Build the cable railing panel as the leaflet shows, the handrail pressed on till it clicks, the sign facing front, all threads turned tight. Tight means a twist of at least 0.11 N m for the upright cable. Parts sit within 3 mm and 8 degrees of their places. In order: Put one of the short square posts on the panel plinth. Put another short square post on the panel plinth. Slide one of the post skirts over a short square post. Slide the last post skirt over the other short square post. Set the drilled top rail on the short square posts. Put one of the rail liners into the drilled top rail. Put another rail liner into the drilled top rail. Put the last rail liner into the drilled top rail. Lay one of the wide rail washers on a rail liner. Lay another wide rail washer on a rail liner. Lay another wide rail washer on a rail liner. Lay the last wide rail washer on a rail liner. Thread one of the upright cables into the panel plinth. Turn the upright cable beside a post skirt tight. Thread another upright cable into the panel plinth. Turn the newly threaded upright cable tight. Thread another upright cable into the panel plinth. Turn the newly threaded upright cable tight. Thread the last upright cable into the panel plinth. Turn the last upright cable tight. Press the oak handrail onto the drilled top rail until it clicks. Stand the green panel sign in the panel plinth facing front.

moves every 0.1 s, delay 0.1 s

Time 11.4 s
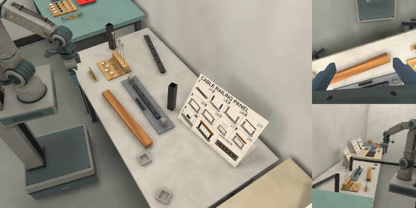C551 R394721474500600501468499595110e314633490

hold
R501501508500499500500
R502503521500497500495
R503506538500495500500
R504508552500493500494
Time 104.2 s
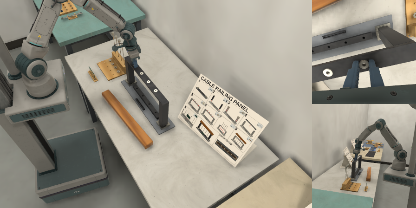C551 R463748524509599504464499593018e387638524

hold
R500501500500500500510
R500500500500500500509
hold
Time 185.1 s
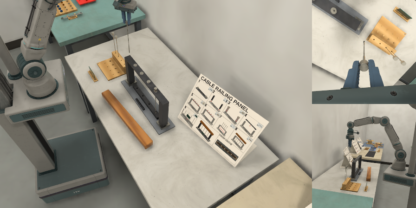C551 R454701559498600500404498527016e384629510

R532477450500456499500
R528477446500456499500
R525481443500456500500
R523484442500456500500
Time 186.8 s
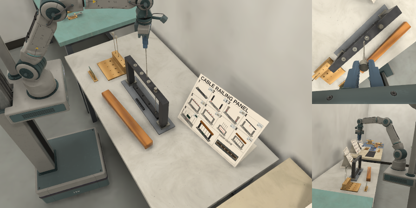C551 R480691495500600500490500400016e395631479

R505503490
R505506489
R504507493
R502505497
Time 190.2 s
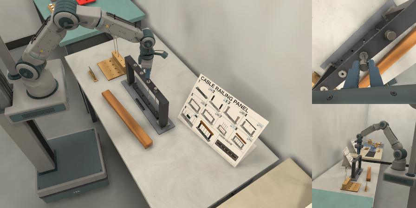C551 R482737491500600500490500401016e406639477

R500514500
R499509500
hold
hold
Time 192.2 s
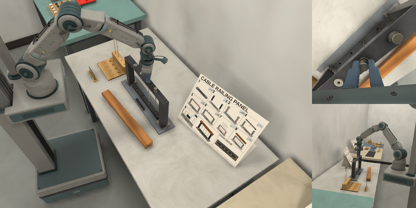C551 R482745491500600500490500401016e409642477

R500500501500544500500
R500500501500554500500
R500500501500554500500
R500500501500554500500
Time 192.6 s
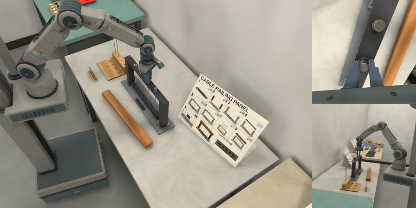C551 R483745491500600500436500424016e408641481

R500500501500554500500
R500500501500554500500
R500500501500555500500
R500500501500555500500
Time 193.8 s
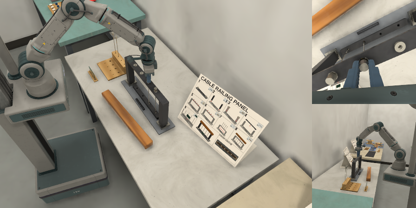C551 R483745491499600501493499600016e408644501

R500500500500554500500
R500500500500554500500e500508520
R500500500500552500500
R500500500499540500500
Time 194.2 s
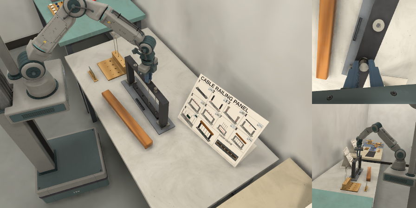C551 R483745491500600501565499576016e408646508

R500500500499527500500
R500500500500520500500
R500500500500518500500
R500500500500517500500
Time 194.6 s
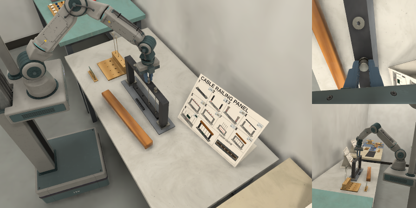C551 R483745491500600501589500545016e408648513

R500500500500520500500
R500500500500533500500
R500500500500546500500
R500500500500552500500
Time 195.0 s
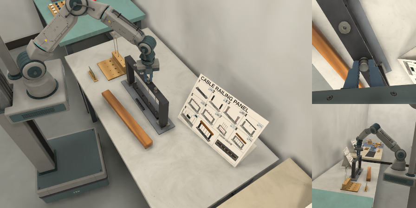C551 R483745491500600501600500507016e408650515

R500500500500554500500
R500500500499554500500
R500500500499555500500e501514518
R500500500500555500500
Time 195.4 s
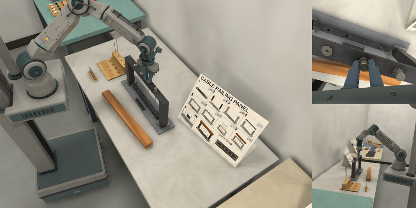C551 R483745492500600501576501435016e408654521

R499500500500554499500
R499500500499554499500
R499500500499551500500
R499500500500533500500
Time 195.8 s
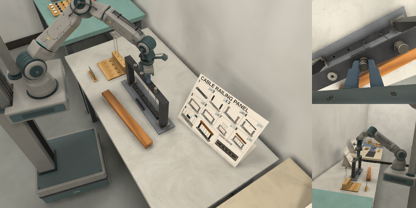C551 R483745492501600501507501400016e408659528

Re501506506
hold
hold
R499500500500500500512
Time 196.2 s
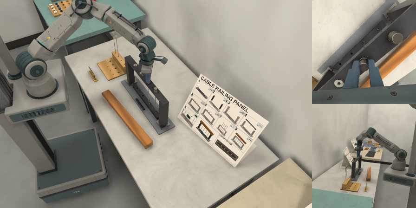C551 R483745492501600501488502401016e408661530

hold
R500500500
hold
R500501499500496500500
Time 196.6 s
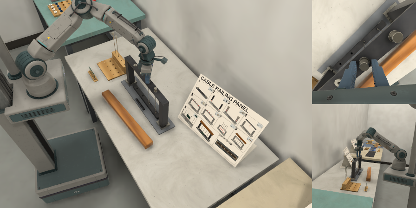C551 R483745492501600501487501401028e408661531

R500500499500476500500
R500500499500453501500
R500499500500442501500
R501500500500440500500
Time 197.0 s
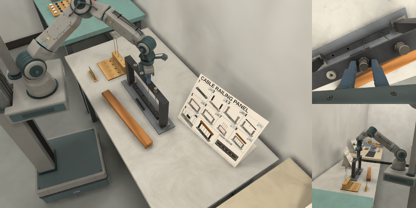C551 R483745492500600501531501405028e408659528

R501500500500439500500e498487485
R500500499500439500500
R500499500500439500500
R500499500500440500500
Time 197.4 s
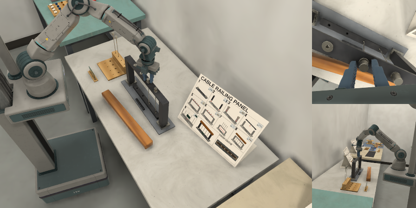C551 R483745491500600501593500463028e408653521

R501500500500440500500
R501500500500440501500e500492484
R500499500500439501500
R500500501500439500500
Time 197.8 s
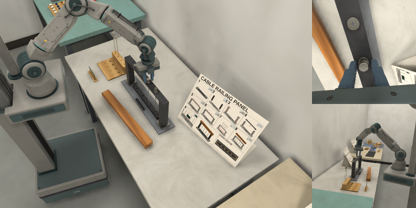C551 R483745491500600500588500548028e408648513

R500500500501440500500
R500500500500440501500
R500499500500440500500e500494484
R500500501500440500500
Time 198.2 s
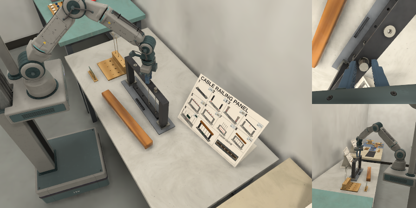C551 R483745492500600500520500598028e408645505

R499500501500439500500
R500500500500439500500
R499500500500440501500
R500499501500440501500
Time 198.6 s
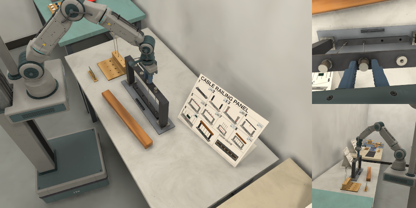C551 R483745492500600500437500578028e408643498

R500499501500440500500
R499500500500440500500e500498485
R499500499500439500500
R500500500500439500500
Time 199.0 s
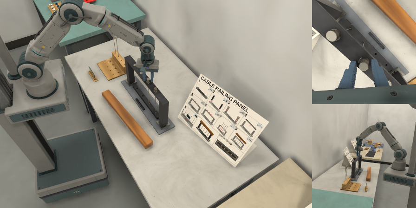C551 R483745492499600500400499502028e408642491

R500500499500440500500
R499500499500440500500
R499500500500440500500
R500500500500439500500
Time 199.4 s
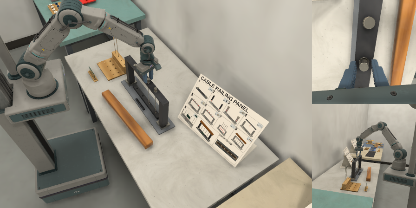C551 R482745492500600500435500424028e408641483

R500500500500439501500
R500500499500444501500e503505477
R500500499500464500500
hold
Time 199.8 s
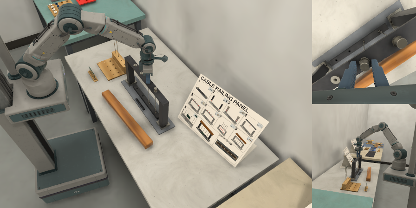C551 R482745491499600499511499401028e409643474

hold
R500500501
R500500500501500500479
Re501502495
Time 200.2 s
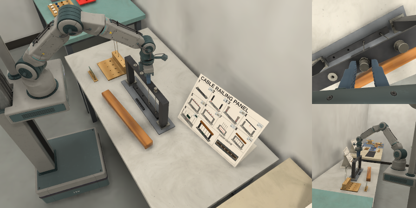C551 R482745491500600499516499401023e409643473

R500500501500504500500e501502493
R500500500500500500500e500499502
hold
hold
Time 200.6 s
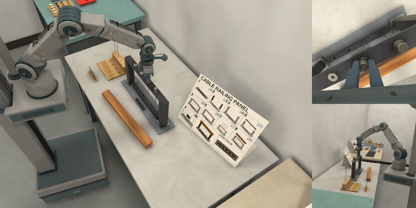C551 R482745491500600500516500401016e409643472

hold
hold
R500500500500505500500e500501497
R500499500500511500500e500502495
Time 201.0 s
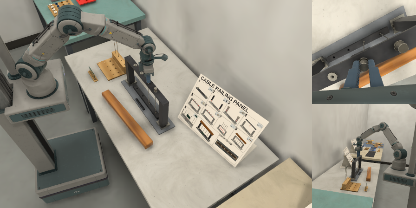C551 R482745491500600500515500401016e409643472

R500499500500514500500
R500499500500513500500
hold
R500499500500503500500
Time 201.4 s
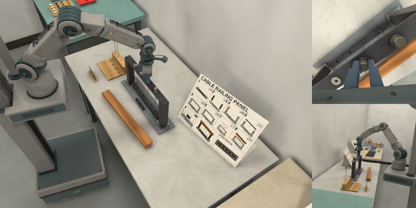C551 R482745491500600500498500400016e409643472

hold
hold
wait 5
R500498500500502500500
R500498500500505500500
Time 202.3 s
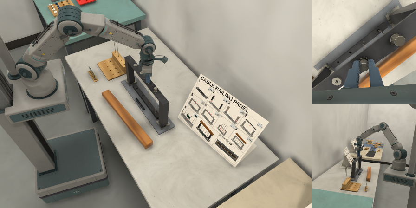C551 R482745491500600500496500400016e409643472

R500498500500507500500
R500498500500507500500
hold
R500498500500502500500
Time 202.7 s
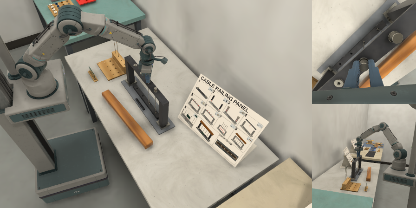C551 R482745491500600500487500401016e409643473

hold
hold
R500498500500503500500
R500498500500506500500
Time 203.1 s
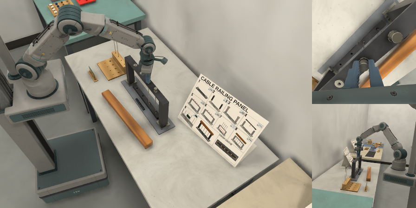C551 R482745491500600500486500401016e409643473

R500498500500507500500
R500498500500506500500
R500498500500504500500
hold
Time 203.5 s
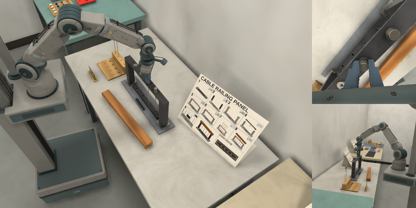C551 R482745491500600500477500403016e409643474

hold
R500498500500500500512
R500498500500497500500
R499499500500478501500
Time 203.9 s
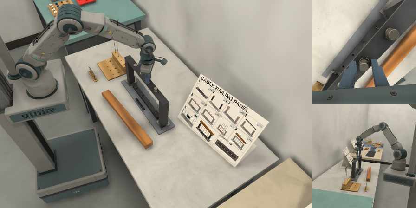C551 R483745491500600500477500403028e409643474

R499501500500461501500e502506480
R500501499500469500500
hold
R499500501500498500500
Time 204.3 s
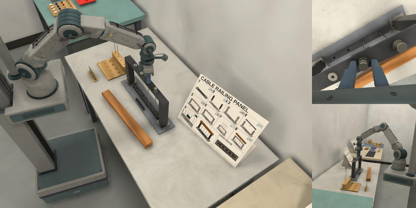C551 R482745491499600500516500401028e410644468

hold
R500500499500500500479
Re501501495
hold
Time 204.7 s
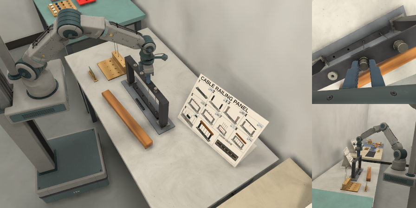C551 R482745491499600499516500401017e410644468

hold
R500500500500504500500e500502497
R500500501500523500500
R500500501500543500500
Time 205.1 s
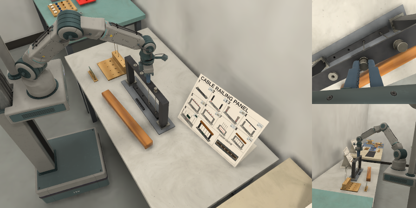C551 R482745491499600500511500401016e410645466

R500500501500554500500
R500500501500557500500
R500500501500557500500
R500500500500557500500
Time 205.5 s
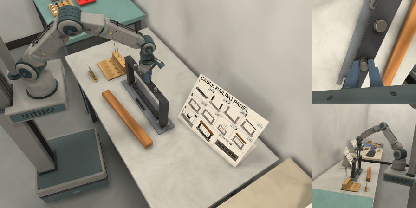C551 R482745491499600500438500421016e409643472

R500500500500557500500
R500500500500556500500
R500500500500556500500
R500500500500557500500
